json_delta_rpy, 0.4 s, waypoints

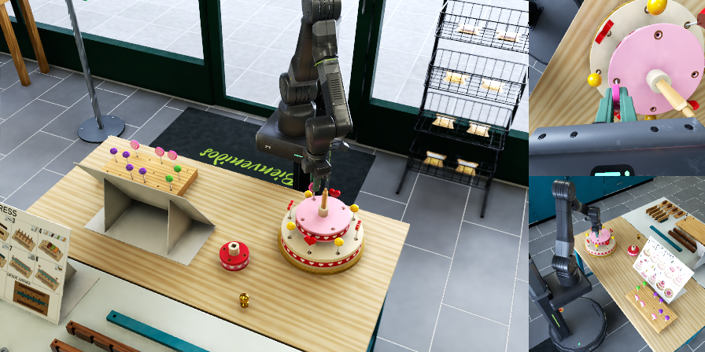R 419 216 191, 1 0 -100, 70 72 1, 8. Base. Camera 1646 633 1346, -68 -33 -65, -43 90 -1

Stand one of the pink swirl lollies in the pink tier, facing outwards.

{"arm": {"position": {"x": 0.2, "y": 0.1, "z": 0.0}, "grip": 0.24}, "base": {"forward": 0.0, "left": -0.1, "turn_left": 0.0}}
